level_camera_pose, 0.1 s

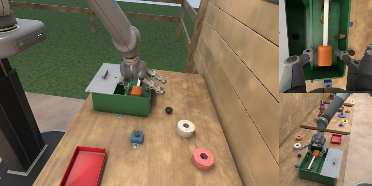R 19 458 693, 18 94 29, 98 -15 -15, 55, tips 0 -40 175, 30 125 157, 0 38 178, -30 120 161. Base. Camera 565, 4 58 82, 100 -6 0
R505614423518594529598485485055t500500500i500500500m500500500r500500500 B500500500

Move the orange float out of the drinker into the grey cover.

R505616423519594528598485485043t500504500i500499501m500495500r500504496
